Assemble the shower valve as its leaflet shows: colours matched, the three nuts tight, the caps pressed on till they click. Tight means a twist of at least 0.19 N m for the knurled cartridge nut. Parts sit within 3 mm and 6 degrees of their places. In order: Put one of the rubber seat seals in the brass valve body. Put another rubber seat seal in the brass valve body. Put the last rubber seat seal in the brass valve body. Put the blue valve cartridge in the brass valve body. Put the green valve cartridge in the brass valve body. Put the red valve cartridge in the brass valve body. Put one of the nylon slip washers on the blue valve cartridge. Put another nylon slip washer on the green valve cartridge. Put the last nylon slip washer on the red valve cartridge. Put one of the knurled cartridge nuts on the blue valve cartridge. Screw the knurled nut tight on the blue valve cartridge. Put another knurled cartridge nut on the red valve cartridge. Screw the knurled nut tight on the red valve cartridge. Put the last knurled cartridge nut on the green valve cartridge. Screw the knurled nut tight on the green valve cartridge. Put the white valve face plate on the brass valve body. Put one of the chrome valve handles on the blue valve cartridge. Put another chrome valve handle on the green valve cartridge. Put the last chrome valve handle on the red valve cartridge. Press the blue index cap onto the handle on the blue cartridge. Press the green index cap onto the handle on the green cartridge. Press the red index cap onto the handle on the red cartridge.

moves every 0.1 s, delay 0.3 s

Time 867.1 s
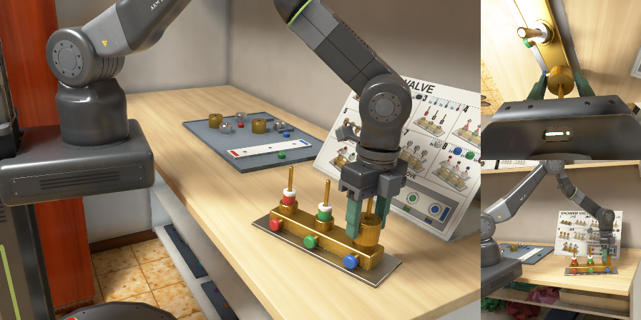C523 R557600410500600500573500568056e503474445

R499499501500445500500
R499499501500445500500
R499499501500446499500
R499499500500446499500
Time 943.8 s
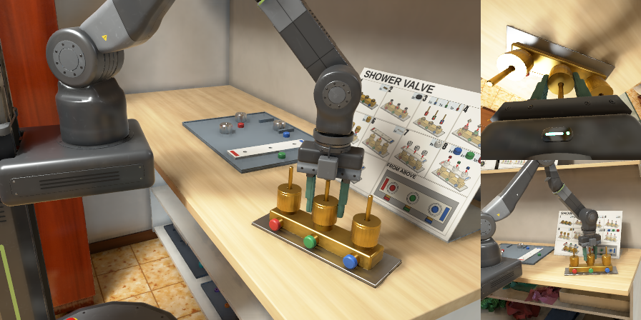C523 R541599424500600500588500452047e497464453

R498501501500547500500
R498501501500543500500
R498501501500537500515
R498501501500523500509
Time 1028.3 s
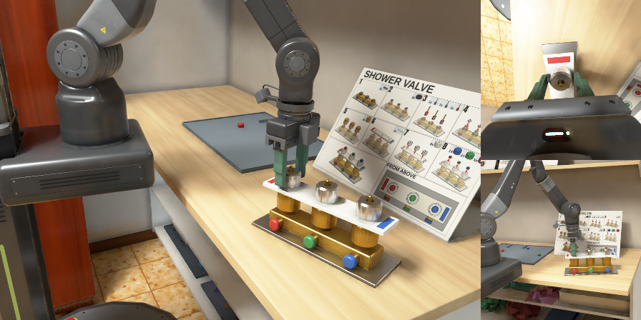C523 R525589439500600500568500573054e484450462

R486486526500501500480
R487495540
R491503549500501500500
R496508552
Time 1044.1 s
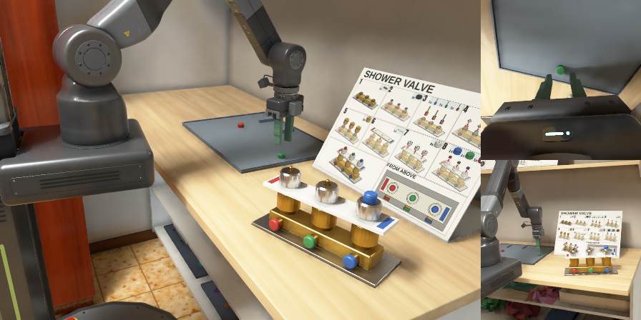C523 R530606528500600500567500574035e486464519

R499508500
hold
hold
R499499499500500500475
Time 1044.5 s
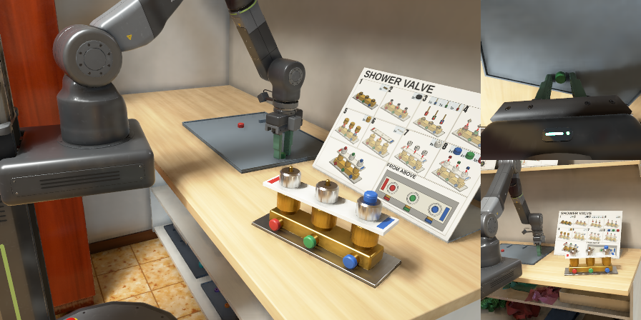C523 R530613528500600500567500574035e490470521

hold
hold
hold
hold
hold
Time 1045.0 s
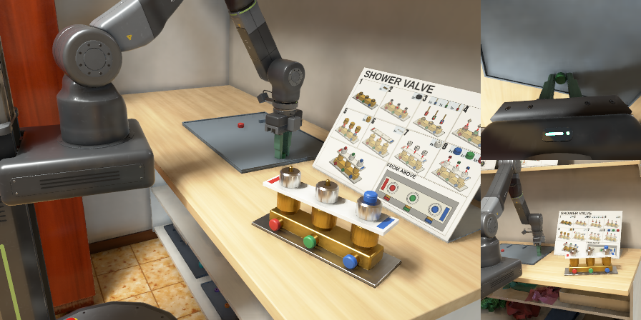C523 R530613528500600500567500574021e490470521

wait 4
R500499498
hold
hold
hold
R500489494
R501479485
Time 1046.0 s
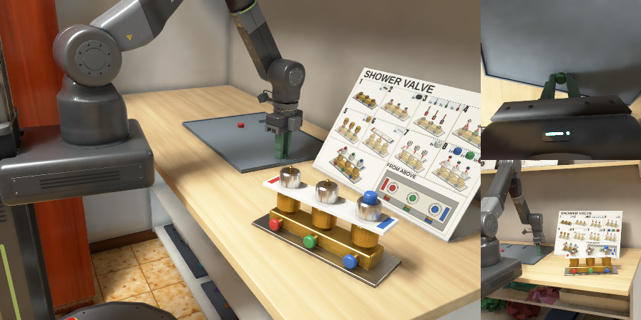C523 R530612528500600500567500574021e490470521

R503476471
R505479458
R506481452
R506482450500501500500
R506483450
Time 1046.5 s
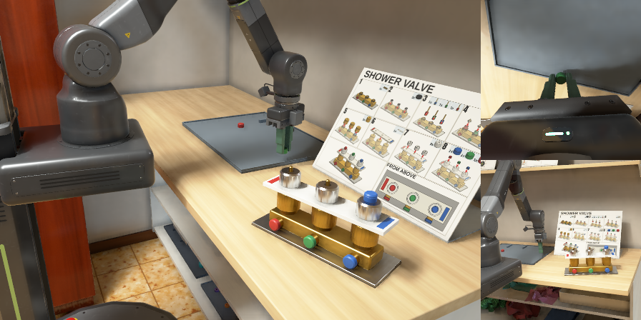C523 R531605519500600500567500574021e488463512

R505483450
R506483451
R506483451
R506483451
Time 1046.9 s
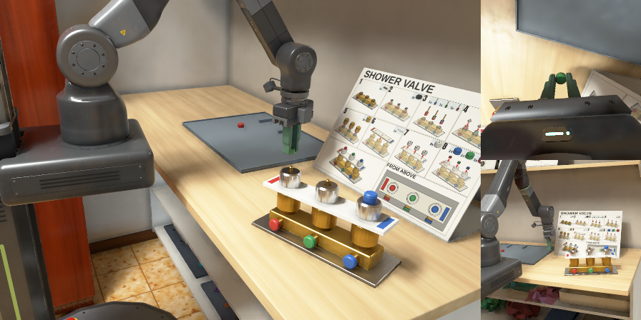C523 R533597498500600501568500574021e488456497

R506483451
R506483451
R506482451
R506482451
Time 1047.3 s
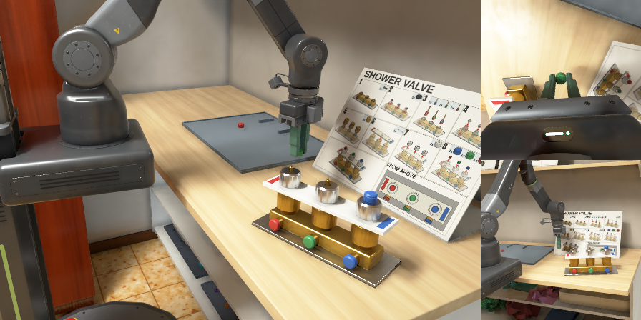C523 R535589474500600501568500574021e487452483

R506482452
R506482452
R506482452
R505481452
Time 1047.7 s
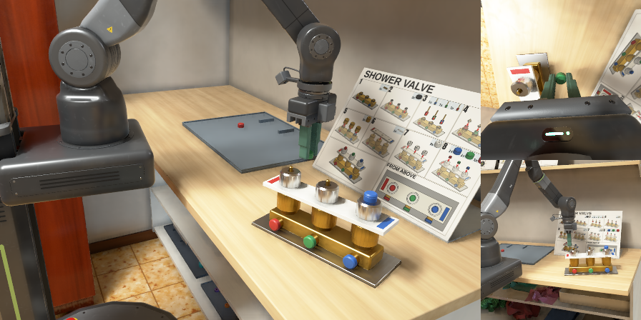C523 R538582452500600501568500574021e484450471

R505482454
R504485462
R503490472
R501495486
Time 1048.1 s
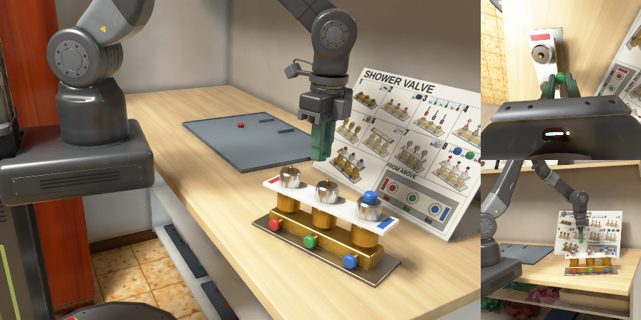C523 R540575434500600501568500574021e482449460

R500498496
hold
R499499501500501500500
hold
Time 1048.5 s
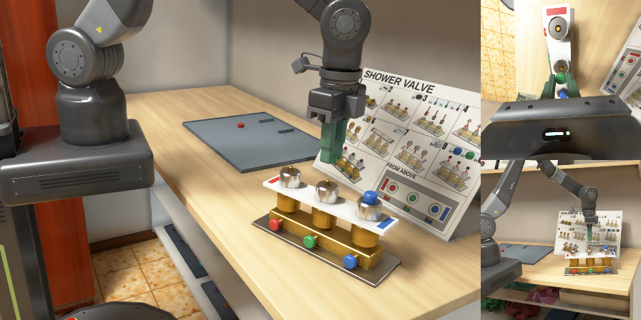C523 R541571424500600500568500574021e482449456

hold
hold
hold
R498499502
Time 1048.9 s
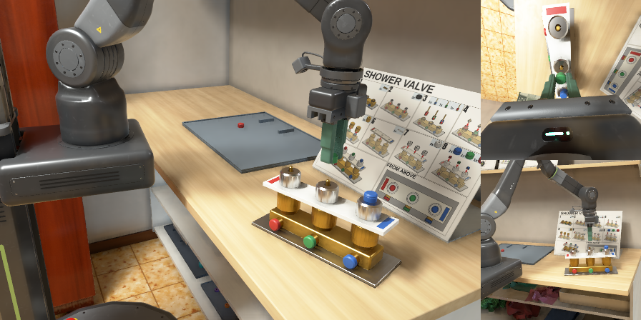C523 R541571424500600500568500573021e482449456

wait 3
R499511501
R499521502
R499522502
R498516501
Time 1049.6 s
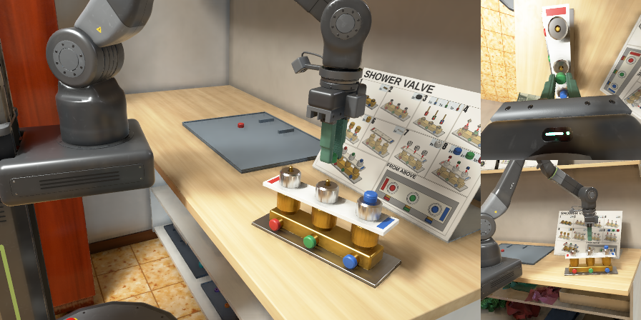C523 R541572424500600500568500573021e483450456

R498512501
R498510501
R499509501
R499508500
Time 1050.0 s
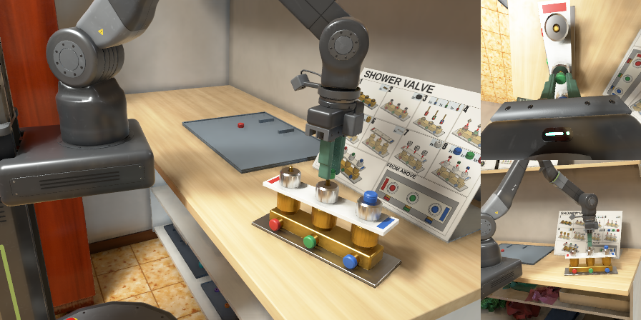C523 R541581424500600500568500573021e487454455

R499506501
hold
R499506501500500500500
hold
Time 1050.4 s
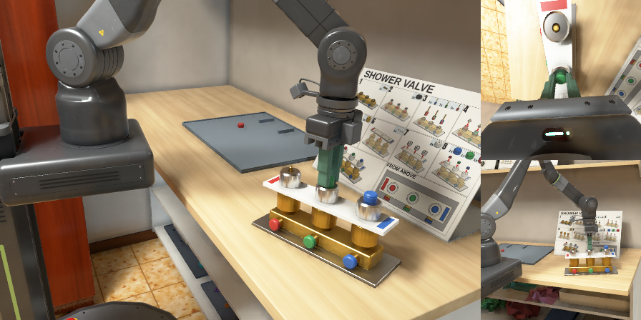C523 R541583424500600500568500573021e488455455

hold
R499502501
R499499501
R499498501
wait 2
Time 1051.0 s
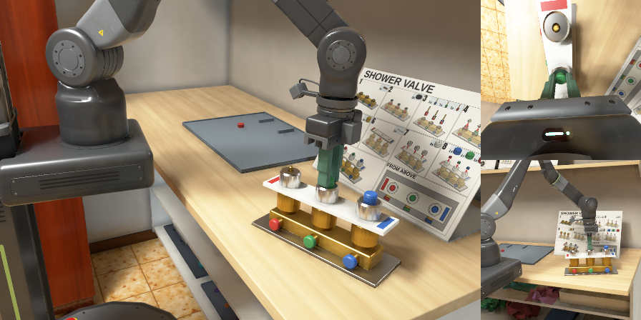C523 R541583424500600500568500573021e488455455

R499498501500500500514
R499499501500500500513
hold
hold
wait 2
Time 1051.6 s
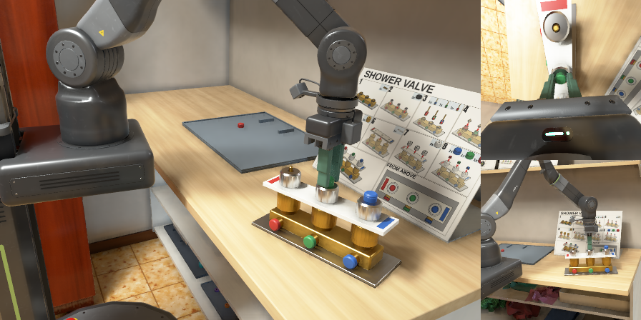C523 R541583424500600500568500573035e488455455

hold
R498492500
R498485502
R495485513
R492490526
R489496539
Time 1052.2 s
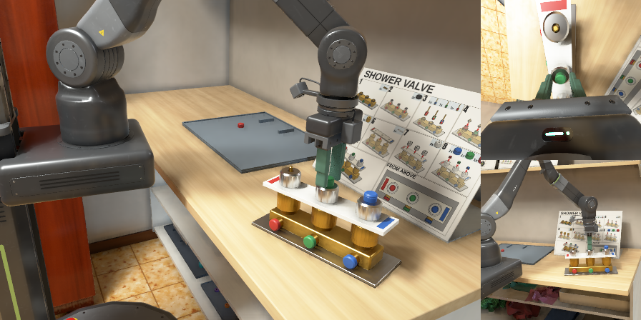C523 R541581424500600500568500573034e486453456

R486501548
R484503553
R484504553
R485504553
